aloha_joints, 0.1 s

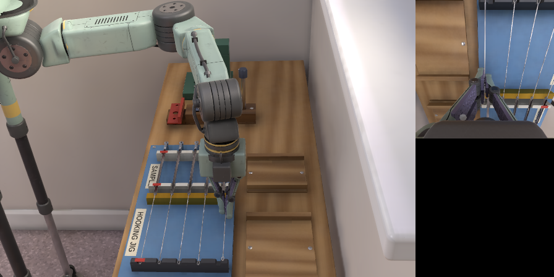R joints -5 94 88 88 -94 -92 13, 666 -355 42, 0 0 -100, -99 11 0, 0. Torso joints 590. Camera 645 -1151 785, 0 81 -59, 100 -4 -6
[-0.090, 1.637, 1.531, 1.536, -1.633, -1.613, 0.234, 0.00, 0.590]

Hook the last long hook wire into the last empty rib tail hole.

[-0.089, 1.636, 1.531, 1.538, -1.633, -1.613, 0.231, 0.00, 0.590]
